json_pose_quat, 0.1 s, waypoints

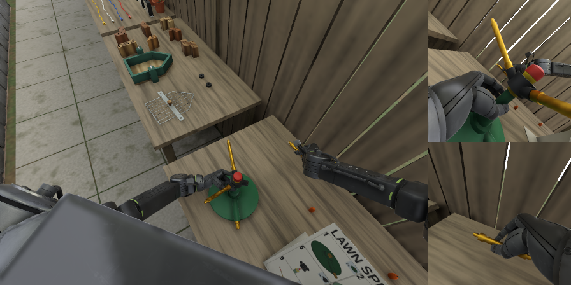R 611 -162 107, 33 40 -86, 77 -64 0, 2, tips 13 29 105, 13 50 105, 6 37 56, -8 34 51, -18 34 46. L 390 38 99, -19 -98 -4, -98 20 -1, 16, tips 13 -25 104, 20 -53 105, 6 -54 105, -9 -36 47, -18 -35 43. Base. Camera 121 22 769, 52 19 -83, 33 -94 0
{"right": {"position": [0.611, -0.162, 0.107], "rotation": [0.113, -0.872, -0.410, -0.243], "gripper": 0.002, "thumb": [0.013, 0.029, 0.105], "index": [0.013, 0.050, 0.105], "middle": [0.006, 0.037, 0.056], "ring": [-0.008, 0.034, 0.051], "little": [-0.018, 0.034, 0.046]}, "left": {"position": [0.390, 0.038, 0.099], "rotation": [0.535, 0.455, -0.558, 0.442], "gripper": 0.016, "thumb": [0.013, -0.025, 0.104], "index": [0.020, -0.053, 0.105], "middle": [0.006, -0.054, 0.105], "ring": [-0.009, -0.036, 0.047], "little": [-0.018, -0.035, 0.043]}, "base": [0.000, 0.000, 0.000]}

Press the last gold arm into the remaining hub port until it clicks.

{"right": {"position": [0.556, -0.101, 0.130], "rotation": [0.108, -0.919, -0.375, -0.055], "gripper": 0.001, "thumb": [0.015, 0.039, 0.102], "index": [0.015, 0.041, 0.103], "middle": [0.006, 0.037, 0.055], "ring": [-0.008, 0.035, 0.050]}, "left": {"position": [0.389, 0.039, 0.099], "rotation": [0.534, 0.453, -0.562, 0.440], "gripper": 0.001, "thumb": [0.015, -0.043, 0.098], "index": [0.018, -0.041, 0.101], "middle": [0.005, -0.043, 0.100], "ring": [-0.009, -0.036, 0.046]}, "base": [0.000, 0.000, 0.001]}
